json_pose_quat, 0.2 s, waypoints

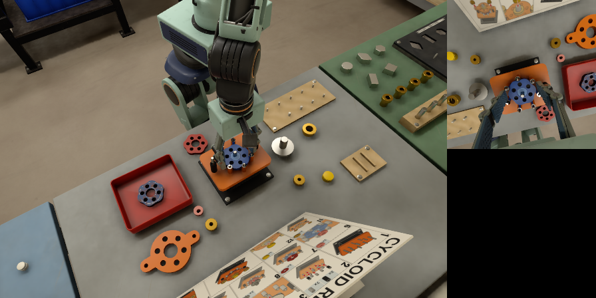R 330 -253 100, 1 0 -100, -27 -96 0, 74. Base. Camera 566 -515 682, -39 36 -85, 73 69 -4
{"arm": {"position": [0.330, -0.253, 0.100], "rotation": [0.000, 0.990, -0.138, 0.005], "gripper": 0.074}, "base": [0.000, 0.000, 0.000]}

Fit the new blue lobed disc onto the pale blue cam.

{"arm": {"position": [0.330, -0.253, 0.134], "rotation": [0.001, 0.991, -0.134, 0.006], "gripper": 0.073}}
